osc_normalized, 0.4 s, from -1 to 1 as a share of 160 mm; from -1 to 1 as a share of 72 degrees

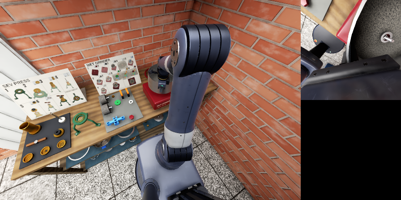R 444 -89 209, 2 0 -100, 90 -43 1, 3. Base. Camera 11 131 757, 55 -18 -81, -31 -95 0

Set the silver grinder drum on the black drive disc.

[0.011, -0.004, -0.210, 0.000, 0.000, 0.000, 1.00, 0.000, 0.000, 0.000]
